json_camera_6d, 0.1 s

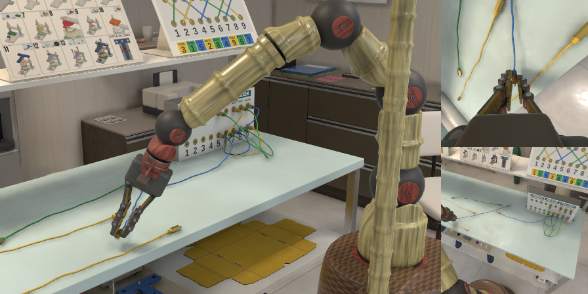R -230 188 1376, -46 83 32, 88 47 5, 11. Base. Camera 1467, 0 -95 -30
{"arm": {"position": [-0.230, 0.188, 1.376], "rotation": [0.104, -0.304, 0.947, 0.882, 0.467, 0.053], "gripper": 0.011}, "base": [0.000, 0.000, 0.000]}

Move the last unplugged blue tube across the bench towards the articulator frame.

{"arm": {"position": [-0.230, 0.205, 1.379], "rotation": [0.100, -0.299, 0.949, 0.883, 0.466, 0.053], "gripper": 0.000}, "base": [0.000, 0.000, 0.000]}
